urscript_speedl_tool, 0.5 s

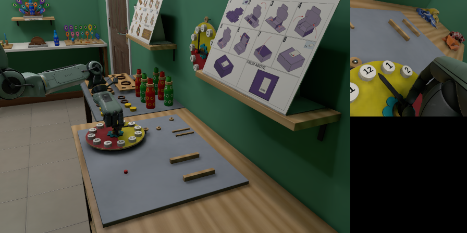R -247 546 1057, 0 100 0, 63 0 -78, 2, tips 21 41 128, 25 69 132, 8 54 76, -14 52 68. Base. Camera 610, 1 42 91, 100 -2 0

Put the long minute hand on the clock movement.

speedl(in_tool([0.000, 0.000, -0.001, 0.00, 0.00, 0.00]), a=5)
rq_move(229)
set_thumb([-0.003, -0.036, 0.007])
set_index([-0.006, 0.037, 0.009])
set_middle([0.000, -0.002, 0.008])
set_ring([0.000, -0.002, 0.006])
set_base([0.000, 0.000, 0.000])
